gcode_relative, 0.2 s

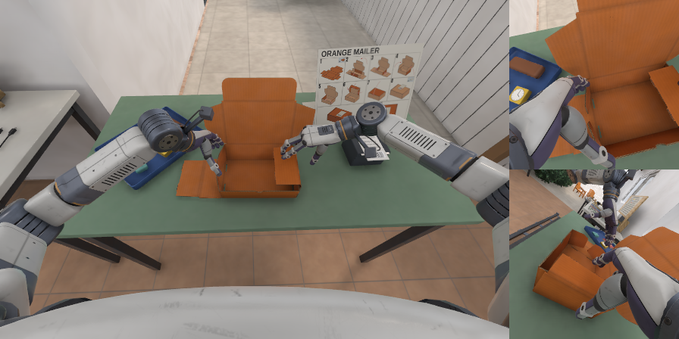R 531 -140 893, -1 36 -93, 0 93 36, 90, tips 15 -5 125, 23 99 127, 6 101 125, -10 40 66, -21 39 59. L 517 107 907, -16 -49 -86, -96 -11 24, 96, tips 15 27 114, 21 -121 115, 4 -121 116, -12 -122 112, -28 -118 92. Base. Head 0 55. Camera 123 0 1404, 58 0 -82, 0 -100 0

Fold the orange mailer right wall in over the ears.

T1 G91 G1 X0.0 Y2.0 Z-1.9 A-0.8 B0.0 C0.0 S85.2
T1 M100 (thumb) 0.1 -2.9 -1.0
T1 M100 (index) 1.0 0.1 -0.7
T1 M100 (middle) 0.0 -5.0 0.0
T1 M100 (ring) 0.0 -0.6 1.4
T1 M100 (little) 0.3 0.0 2.1
